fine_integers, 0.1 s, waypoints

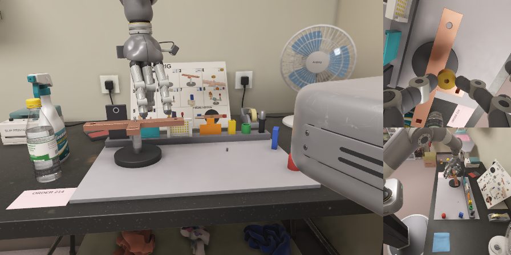R 653 184 186, -2 0 -100, -100 3 2, 25, tips 0 -26 176, 30 94 176, 0 22 178, -30 96 176. Camera -33 357 330, 87 -39 -30, -42 -91 -2
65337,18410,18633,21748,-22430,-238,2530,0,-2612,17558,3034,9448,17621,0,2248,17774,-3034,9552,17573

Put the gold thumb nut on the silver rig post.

68029,20866,18617,21977,-22314,-142,1145,0,-1569,17252,3034,9466,17581,0,743,17268,-3034,9515,17590
